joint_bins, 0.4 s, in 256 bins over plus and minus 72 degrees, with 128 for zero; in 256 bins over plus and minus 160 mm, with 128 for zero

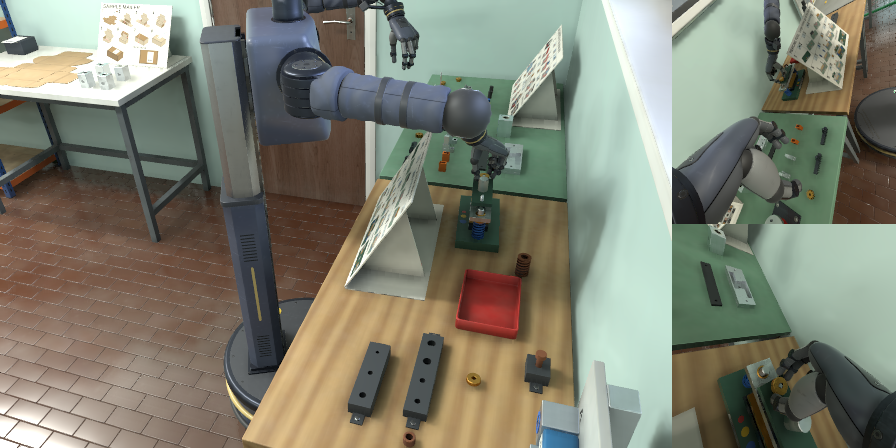R joints 90 35 -114 108 43 -54 80, 540 -92 933, -1 -1 -100, 97 25 -1, 28, tips 14 25 124, 24 68 125, 6 67 125, -10 42 60, -22 41 55. L joints 103 90 -98 103 123 -75 -60, 418 399 1094, 0 0 -100, -33 94 0, 57, tips 15 -11 124, 24 -82 125, 6 -83 126, -10 -40 66, -21 -40 59. Torso joints 761. Base. Camera -6 -1329 1672, 9 82 -56, 99 -13 -4

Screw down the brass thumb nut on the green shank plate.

146 125 103 118 170 178 59 68 128 129 128 128 128 128 128 128 128 128 128 129 129 127 129 128 128 128 128 128 128 128 150 128 128 128 128 128 128 128 128 128 128 128 128 128 128 128 127 128 128 128
